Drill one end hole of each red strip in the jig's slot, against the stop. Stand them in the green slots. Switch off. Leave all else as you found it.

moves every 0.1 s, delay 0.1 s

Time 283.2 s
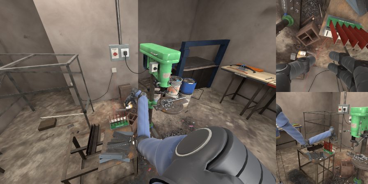C532 R477688491478588542414503449029t500474676i515525678m485525678e522671351 E455532

R515473506515498489500
R518471504515497489500
R522467502514496489500
R526463499514495489500
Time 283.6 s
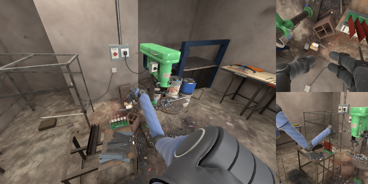C532 R483677493491579560419529450029t500474676i515525678m485525678e552668355 E455532

R529461497513494489500
R531460496513493488500e568475508
R530459496513493488500
R530460496513493488500e569465506
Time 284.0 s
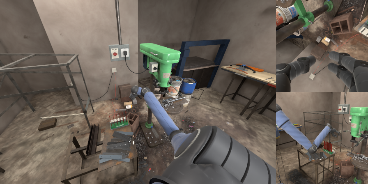C532 R495661493498567574430552451029t500474676i515525678m485525678e581658359 E455532

R530460496513493488500e563468500
R530461496513493488500e558470495
R530460496513493488500e556467494
R530460496513493488500e555463493
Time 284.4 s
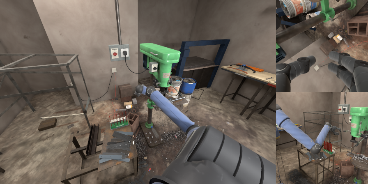C532 R508644492501552585446572456029t500474676i515525678m485525678e605645358 E455532

R530460496513493488500e552463491
R531460496514493488500e546468488
R531460496514494488500e538478484
R531461497514494488500e528491480
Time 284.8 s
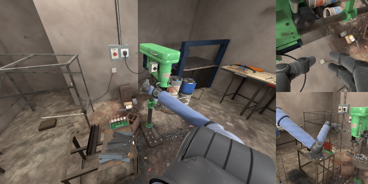C532 R520628491499536593464587466029t500474676i515525678m485525678e623634353 E455532

R531461497514494488500e527490479
R531462497514494488500e531480481
R531461497514494488500e533474482
R532461497514494488500e530479480
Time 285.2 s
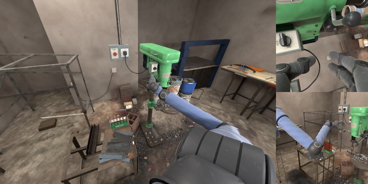C532 R533612491494518598483597481029t500474676i515525678m485525678e636627344 E455532

R531464498512495489500
R528467501510496491500
R522474503507498494500
R516483504504499497500
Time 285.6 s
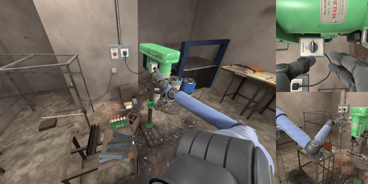C532 R544597492488504599499600496029t500474676i515525678m485525678e643622338 E455532

R509490503
R504495501
hold
hold
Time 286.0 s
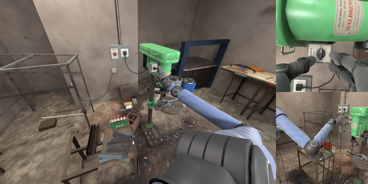C532 R548594493488502599500600498029t500474676i515525678m485525678e644621337 E455532

hold
hold
hold
hold
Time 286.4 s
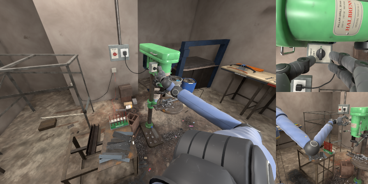C532 R548594493488502599500600498029t500474676i515525678m485525678e644621337 E455532

R500498497
hold
hold
hold
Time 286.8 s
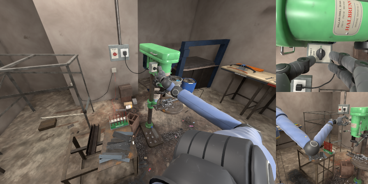C532 R548594493488502599500600498029t500474676i515525678m485525678e644622337 E455532

hold
hold
hold
R499498500
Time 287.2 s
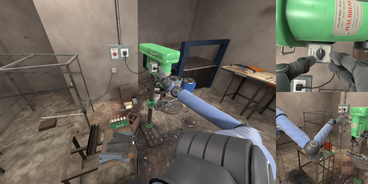C532 R548594493488502599500600498029t500474676i515525678m485525678e644622337 E455532

R496498506
R493498513
R491497518501501500500
R490498521
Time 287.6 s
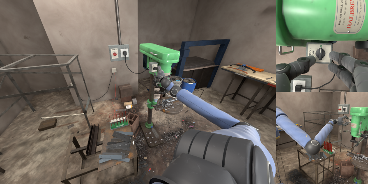C532 R546594497488502599500600498029t500474676i515525678m485525678e642619343 E455532

R491499519
R493499515
R496501508
R497503502
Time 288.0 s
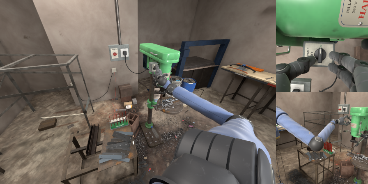C532 R542595505489501599500600499029t500474676i515525678m485525678e639615349 E455532

R497505499
R496507498
R496508497
R497509498
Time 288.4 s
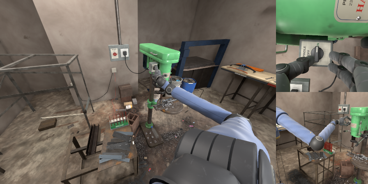C532 R541597506489501599500600499033t500470677i515525678m485525678e639616350 E455532

R499511498
R501511499t500507499
R503508499t500506499
R504505500t500505499
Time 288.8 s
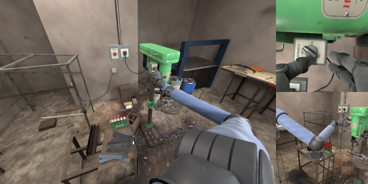C532 R541602505488501599500600499031t500472677i515525678m485525678e639617349 E455532

hold
R501499498
Rt500501500
hold
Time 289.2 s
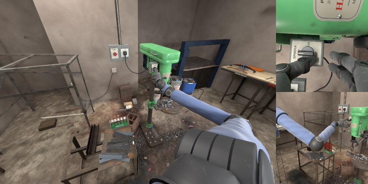C532 R541603506488501599500600499028t500475676i515525678m485525678e639617349 E455532

hold
R501497495t500500501
R502497491
R504496483t500499500
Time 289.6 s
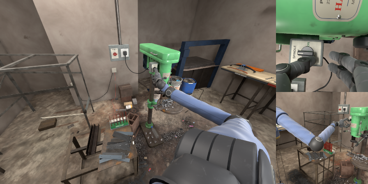C532 R542603505488502599500600498028t500474677i515525678m485525678e640617347 E455532

R506495475
R509495467
R511495462t500498500i500501500m500501500
R512496459t500490500i500509500m500510500
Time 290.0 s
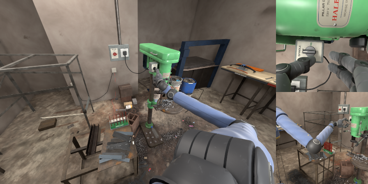C532 R545602494489502599500600498029t500474677i515525678m485525678e644622337 E455532

R514496457t500485500i500515500m500515500e514512462
R515496456e515511459
R516496455e514511457
R516496456e512510456
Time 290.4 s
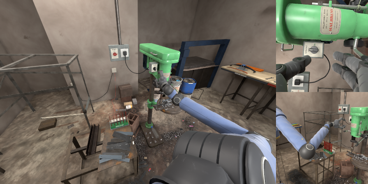C532 R551601476488502599500600498057t500460677i515539678m485539678e650627320 E455532

R514496459e511508458
R511497467e509505465
R508498476
R505498486
